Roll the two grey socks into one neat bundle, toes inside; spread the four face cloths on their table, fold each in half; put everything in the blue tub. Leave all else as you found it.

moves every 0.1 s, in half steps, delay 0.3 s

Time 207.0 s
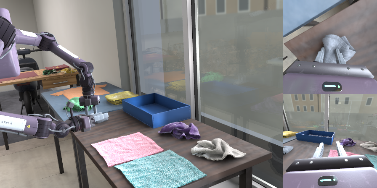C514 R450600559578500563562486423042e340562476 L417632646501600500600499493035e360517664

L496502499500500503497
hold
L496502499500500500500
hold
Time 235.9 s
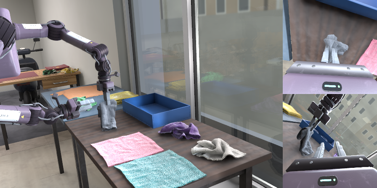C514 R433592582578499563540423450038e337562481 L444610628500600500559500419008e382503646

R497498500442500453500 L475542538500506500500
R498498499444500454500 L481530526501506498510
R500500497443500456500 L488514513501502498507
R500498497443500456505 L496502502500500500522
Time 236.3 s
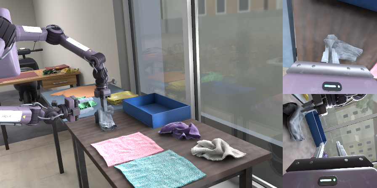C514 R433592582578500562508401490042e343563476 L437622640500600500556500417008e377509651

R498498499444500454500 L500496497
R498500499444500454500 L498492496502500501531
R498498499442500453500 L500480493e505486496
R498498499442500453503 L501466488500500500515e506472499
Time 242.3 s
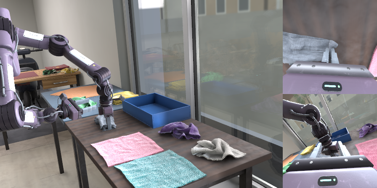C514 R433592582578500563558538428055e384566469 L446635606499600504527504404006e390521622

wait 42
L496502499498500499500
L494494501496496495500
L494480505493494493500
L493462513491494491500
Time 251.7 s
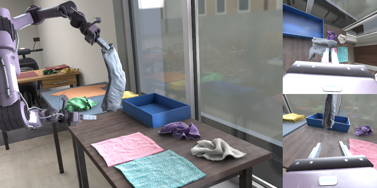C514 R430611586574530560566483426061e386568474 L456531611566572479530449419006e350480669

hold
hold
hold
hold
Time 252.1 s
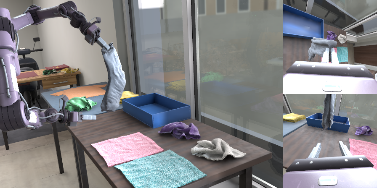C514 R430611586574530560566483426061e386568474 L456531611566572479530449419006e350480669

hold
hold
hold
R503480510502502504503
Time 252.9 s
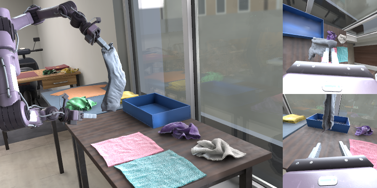C514 R430610587574531559565485426061e386568475 L456531611566572479530449419006e350480669

R514474525505502506504
R520482524505502506500
R521488525505502506500
R522496524504502505500
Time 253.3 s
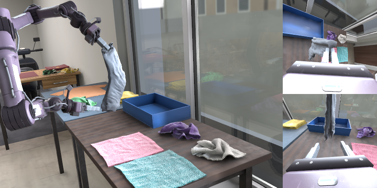C514 R433601594574533559564492424076e389569479 L456531611566572479530449419006e350479668

R525500523502500501497
R525504523500500500500
R527508524500500500496
R531512525
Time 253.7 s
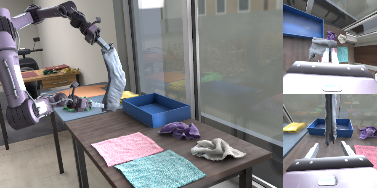C514 R439599600573534559563497423076e391570483 L456531611566572479530449419006e350479668

R534516525
R535522523
R534524522
R521516512
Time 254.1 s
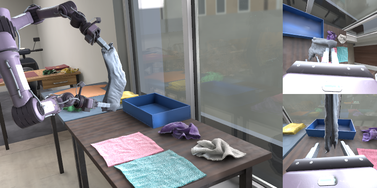C514 R446602606573534559563497423072e393571489 L456531611566572479530449419006e350479668

R505502504500500500497
R497498498500500500497
R495498496500500500497
R497498498500500500497
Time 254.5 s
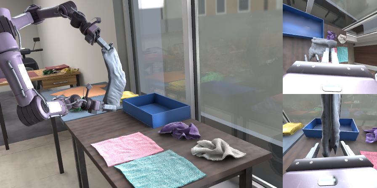C514 R452606610573534559563497423072e396571494 L457532611566572479530449420006e350479668

R500498497500500500497
hold
hold
hold
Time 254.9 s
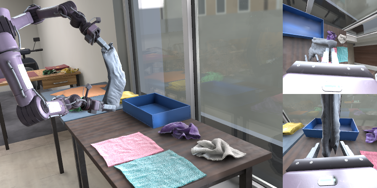C514 R451606610573534559563497423069e396571494 L456531611566572479530449419006e350479668

hold
hold
hold
hold
hold
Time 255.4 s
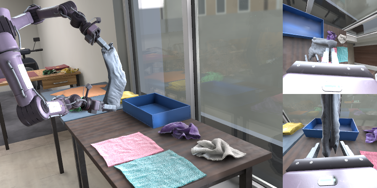C514 R452606610573534559563497423069e396571494 L456531611566572479530449419006e350479668

hold
hold
hold
hold
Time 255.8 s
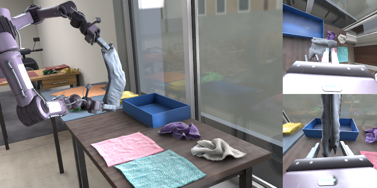C514 R452606610573534559563497423069e396571494 L456531611566572479530449419006e350479668

hold
hold
hold
hold
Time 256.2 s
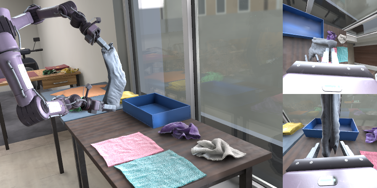C514 R452606610573534559563497423069e396571494 L456531611566572479530449419006e350479668

hold
R498498499500500500460
R498498499500500500460
R498498499500500500460
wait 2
R500498497500500500460
R500498497500500500460
R498500499501500498468
hold
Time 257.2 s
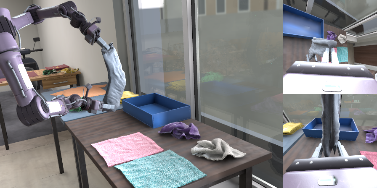C514 R451606610573534559563497423046e396571494 L456531611566572479530449419006e350479668

R498498499500500500500
hold
hold
hold
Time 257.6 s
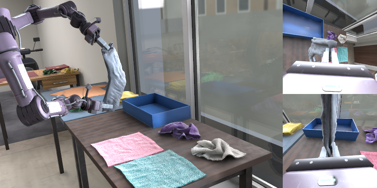C514 R451606610574534559563497423006e396571494 L456531611566572479530449419006e350479668

hold
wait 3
R500498497525512520500 L498500496
R498498499551522539500 L498502496
R497498498559526545500 L496504495
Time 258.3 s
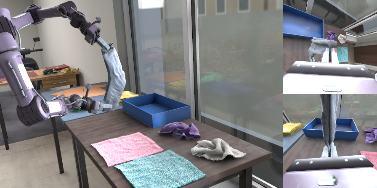C514 R452606610574534559563497423004e396571494 L456531611566572479530449419006e350479668

R497498498559526545500 L495504496
R500498497558528547500 L495504496
R498498499558528547500 L497504498
R498500499559526545500 L498506496
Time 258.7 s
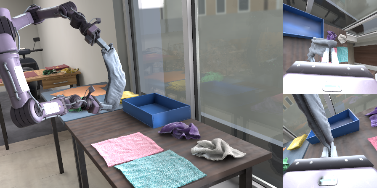C514 R451606610573534559545541421004e390572494 L456532611566572479530449419006e350479668

R500500497559526545500 L496506495
R500498497558526547500 L495506496
R500498497558528547500 L497504498
R498498499558528547500e450502525 L495504496
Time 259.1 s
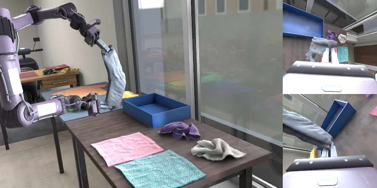C514 R452606610573534559508582443004e380574496 L456534610566572479530449420006e350480669

R498498499559526545500 L495506496
R497498498559526545500 L495508496
R497498498558526547500 L495508496
R500498497558528547500 L495508496
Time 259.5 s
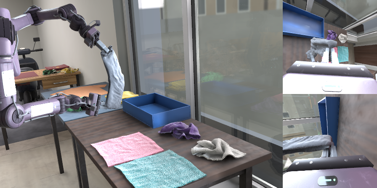C514 R452606610573534559468594486004e370575500 L455535610566572479530449420006e350481669

R500498497559528545500 L494508495
R498500499559526545500e480494518 L494508495
R500500497558526547500e497498508 L495510496
R500498497558526547500e502500504 L495510496
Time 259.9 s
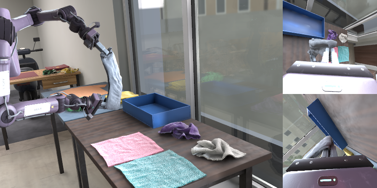C514 R452606610574534558440572534004e360573505 L454537610566572479530449420006e349482669

R500498497555526543500e502500504 L495508496
R500498497536516526500 L495504496
hold
hold
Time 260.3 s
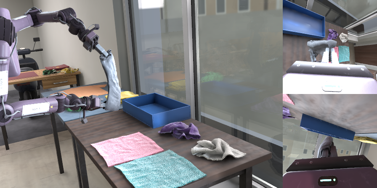C514 R451606610573534559433526569004e357573507 L453540610566572479530449420006e349483670

hold
hold
hold
hold
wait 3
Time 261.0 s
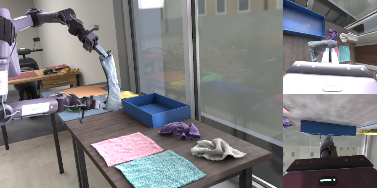C514 R452606610574534559434514574004e356572507 L453540610566572479530449420006e349483670

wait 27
R498498499526512522500e507502500 L497502498
R498498499551524542500e508504499 L494506498502498501500
R500498497559526548500e502500504 L493508500502496501500
R500498497560526546500e499498504 L492508501502496501500
R498500496560528546500e502500504 L489510502502496501500
R498500496558528547500e506502502 L488510503502496501500
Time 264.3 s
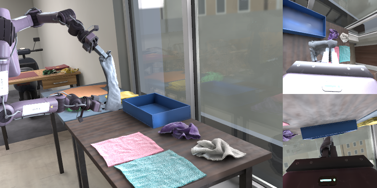C514 R451606610573534559444482581004e357573507 L452542610566573481532450420006e349483670

R500498497559528548500e508502499 L489510505
R501498498560528546500e508502499 L489512505500496500500
R498500499560526546500e498500506 L486512505502496501500
R497500498560526546500e496500505 L486512505502496501500
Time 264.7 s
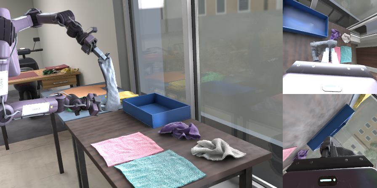C514 R451606610573534559476433570004e357573507 L450544611566573483534451420006e348484670

R498498496558528547500e503500502 L485512507500496500500
R500498497558526547500e508502499 L485514507499496502500
R501498498559526545500e501500506 L484514508499494502500
R500500497557526544500e498500506 L483516510
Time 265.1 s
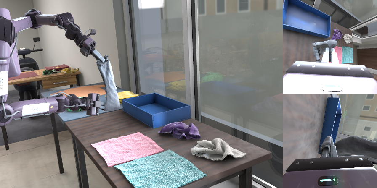C514 R451606610573534559517407533004e357573507 L448547613566574486537452421006e347485671

R498500496556526546500e504500501 L482516511500496503500
R500498497558526547500e508502499 L479518512500494503500
R500498497559528545500e501500506 L479518512499494502500
R500498497559528545500e498500506 L478520514499496502500
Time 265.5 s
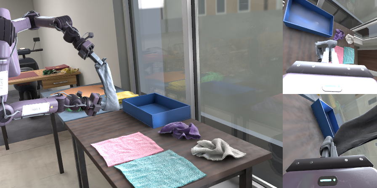C514 R451606610573534559551415486004e357573507 L444551616565575487540452422006e344487673

R500498497559526545500e499498504 L477520515499496502500
R500498497554524542500e506500502 L479518515499494502500
R500500497533516526500 L487510508
R500500497e507502500
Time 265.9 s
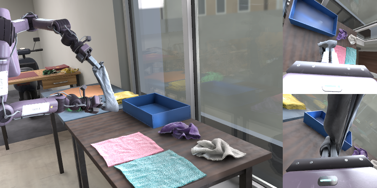C514 R452606610574534559567452444004e357573507 L440556619564576489544452424006e340489674

hold
R500500497502500501500
hold
hold
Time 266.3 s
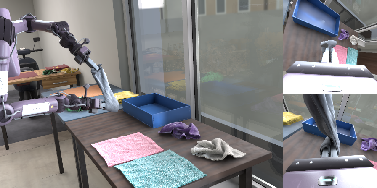C514 R451606610574534559567475430004e357573507 L437558621564576490546452425006e337490675

hold
hold
R501498496506502505500 L486510512499498504500
R501498496513506509500 L474524528497494508500
R498498499516508512500e499500504 L470532535497492508500
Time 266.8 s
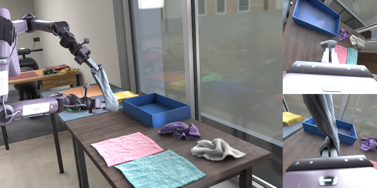C514 R451606610573534559567475430004e357573507 L438558621564576490546452425006e337490675

R498498499516506512500 L470534530497494508500
R500500497513506512500e508502499 L474538526496494509500
R501500496513506512500 L474540523497494510500
R501500496515508511500 L474542518497494510500
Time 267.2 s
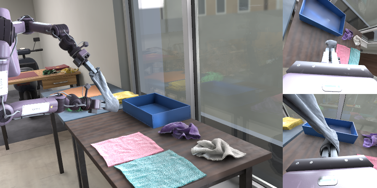C514 R451606610574534559566486426004e356573507 L433564628560579491551453428006e332492676

R500498497515508511500e503500502 L475546517496494509500
R500498497510504507500 L475550517496492509500
L476554512495492511500e498512499
L477558508495492511500e507510500
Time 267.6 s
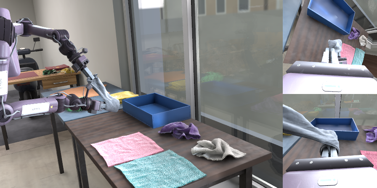C514 R451606610574534558562500422004e356572508 L427574633555583491558455432006e328495677

L475562507495492511500
L476566502492492511500
L480564500493494510500
L485562494493496507500
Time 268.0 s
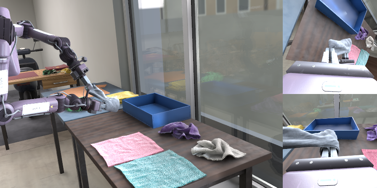C514 R451606610573534559562503421004e357572507 L422587636549587490565457438006e328498677

L489560487492496504500
L494562481493498503500
L496562475492498501500e526526494
L501562468492498501500
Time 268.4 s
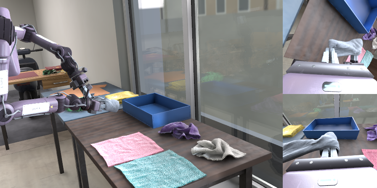C514 R451606610573534559562503421004e357572507 L419601635544589486570457443006e329503677

L504556468494498501500
L499536477497498500500
hold
R500494497
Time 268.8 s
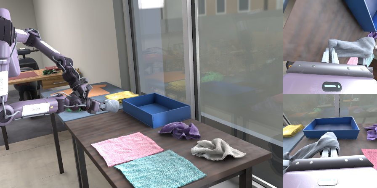C514 R451607610573534559562503421004e357573507 L419615630544588481571453447006e335510675

hold
hold
hold
hold
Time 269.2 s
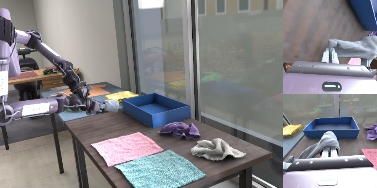C514 R451607610573534559562503421004e357573507 L420617628544587481571452449006e337512674

hold
L506518477499502502500
L515534459497504500500
L517534456497504500500
L515528462497504500500
L510522473497504500500
L503514482497502500506
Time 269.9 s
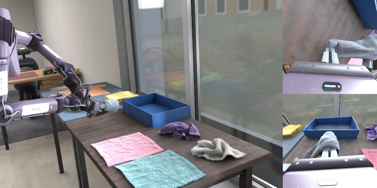C514 R451607610573534559562503421004e357573507 L422621624544587479570451448006e341515673

L497506490499502502500
L495502496500502503519
L494500501
L495496504502502501519
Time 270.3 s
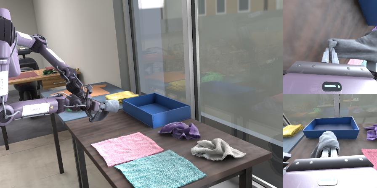C514 R451607610573534559562503421004e357573507 L425626619544586475569450448006e345519670

L496482509503502502500
L494468515507504507508e506470505
L494452523507506510500
L494442525507506510508
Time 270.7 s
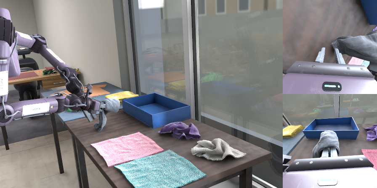C514 R452606610574534559561503421004e357573507 L424626619543587475569450448032e345519671

L498438523507506510500
L503438520507506510505
R500498497504500495500 L515442511509506511500
R500498497506500492500e495500504 L529444504508508513505
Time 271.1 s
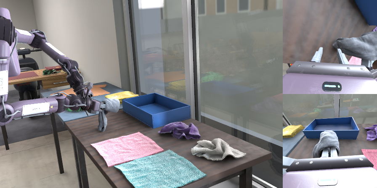C514 R452606610573534559562503421004e357573507 L423617624537590478570457443050e344511673

R498498496507500490500 L544442500509508514500
R500498497507500490500 L556440498509508514505e571460470
R500500497507500490500 L560446496509510514500e578460458
R500498497507500490500e498498506 L560452492509508514505
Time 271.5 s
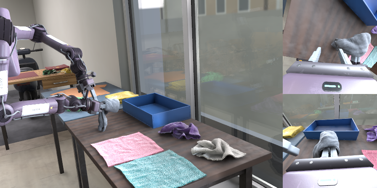C514 R451606610574531559562502421004e356573507 L426604628528594481570467437060e348504672

R497498498508500489500 L552464486509508514500
R497498498508498489500 L544476480508508513503
R500498497507500490500 L534488473509508511500
R500498497507500490500 L529494467510506507503
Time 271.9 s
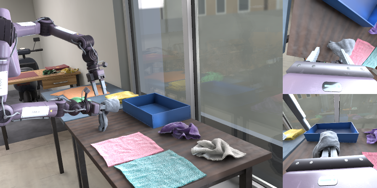C514 R452606610576523561562501421004e356573507 L437593628517597486569478431069e364495663

R498498499507500490500 L527502463510506507500
R498498499507500490500e500500510 L527506460510506507500
L526508454510506507500
L524510453508506506500
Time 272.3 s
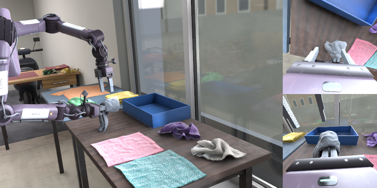C514 R452606610578513562562501422004e357573507 L447589623507599492566489426076e377493651

L514508471505504504500
L503502490502502501503
hold
hold
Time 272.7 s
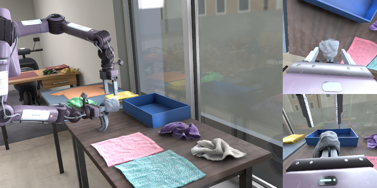C514 R452606610578507562562500422004e356573508 L453590614501600498563498423076e388495637

hold
hold
hold
hold
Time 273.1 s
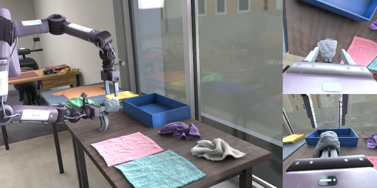C514 R452606610578507562562500422004e356573508 L455591612500600500562500422076e389495635

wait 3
L497500500
L496500502
hold
hold
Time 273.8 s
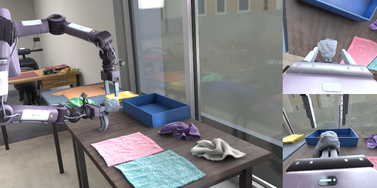C514 R452606610578507562562500422004e356573508 L455591612500600499562499422079e389495635

hold
L496528499
L494556501500500500503
L496562502
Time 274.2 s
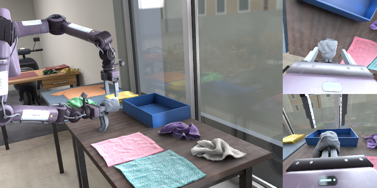C514 R452606610578507562562500422004e356573508 L454592612500600499562499422079e388495635

L498552503
L497542500
L497532498501500498505
L498522499
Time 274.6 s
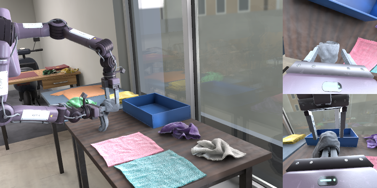C514 R452606610578507562562500422004e356573508 L454603613500600499562500422079e389501634

L497514500500498500460
L498506499500500500460
L501500496500500500460
hold
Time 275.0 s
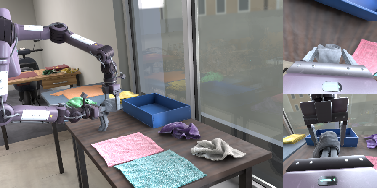C514 R452606610578507562562500422004e356573508 L454609613500600500563500422084e390506632

L497498498500500500460
L497498498500500500460
L498498499500500500490
L498498499500500500490
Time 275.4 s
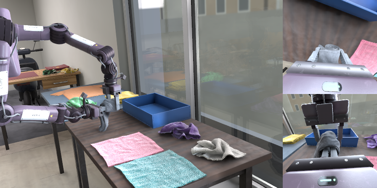C514 R452606610578507562562500422004e356573508 L454610612500600500563500422056e390507631

L497498498500500500490
L496498495500500500490
L496498495500500500490
L497498498500500500490
